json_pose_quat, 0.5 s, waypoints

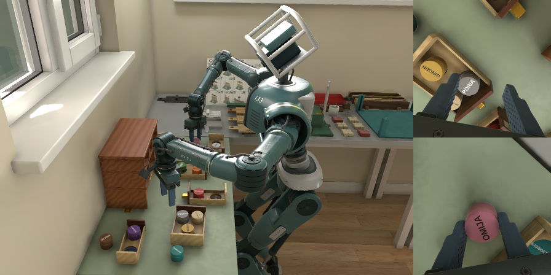R 377 -228 36, 0 1 -100, -64 -77 -1, 40. L 439 341 121, -1 0 -100, 51 -86 0, 56. Base. Camera 291 1267 851, 2 -88 -47, -100 -3 1
{"right": {"position": [0.377, -0.228, 0.036], "rotation": [0.003, -0.940, 0.342, 0.000], "gripper": 0.040}, "left": {"position": [0.439, 0.341, 0.121], "rotation": [0.001, -0.964, -0.264, 0.002], "gripper": 0.056}, "base": [0.000, 0.000, 0.000]}

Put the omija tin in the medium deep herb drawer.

{"right": {"position": [0.385, -0.223, 0.092], "gripper": 0.031}}
